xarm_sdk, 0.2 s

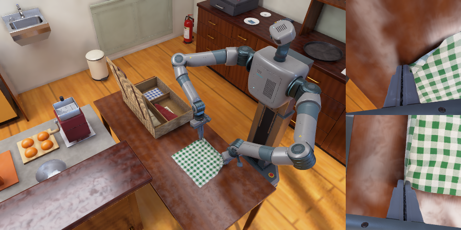R 489 -136 25, 0 20 -98, 100 0 0, 2. L 491 118 25, -7 -26 -96, 97 -24 0, 1. Base. Camera 1287 687 1403, -39 -58 -71, -82 58 -1
right.set_servo_cartesian([489.1, -135.7, 24.8, -179.8, -11.7, 90.2])
right.set_gripper_position(12)
left.set_servo_cartesian([491.3, 117.5, 24.8, -180.0, 15.9, 75.9])
left.set_gripper_position(9)
base.move(0.0, 0.0, 0.0)

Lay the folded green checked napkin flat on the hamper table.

right.set_servo_cartesian([483.3, -136.8, 23.0, -179.8, -11.7, 91.2])
right.set_gripper_position(105)
left.set_servo_cartesian([486.6, 120.5, 23.0, -179.9, 15.9, 74.4])
left.set_gripper_position(108)
